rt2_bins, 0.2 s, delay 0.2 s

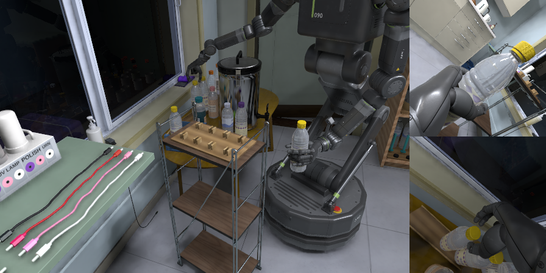R 193 -758 681, 0 0 -100, 54 -84 0, 44, tips 15 17 124, 23 76 125, 6 76 125, -10 40 66, -22 39 60. L 290 47 612, 74 -67 -1, -67 -74 -3, 27, tips 16 -21 124, 24 -75 128, 4 -51 115, -12 -51 117, -28 -91 108. Base. Camera 1127 658 1278, -49 -71 -51, -80 60 -6

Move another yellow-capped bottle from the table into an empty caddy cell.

0 128 128 128 128 128 128 138 128 128 128 128 128 128 128 128 128 128 128 128 128 128 128 128 128 128 128 128 128 223 128 128 128 128 128 128 128 128 128 128 128 128 128 128 128 128 128 128
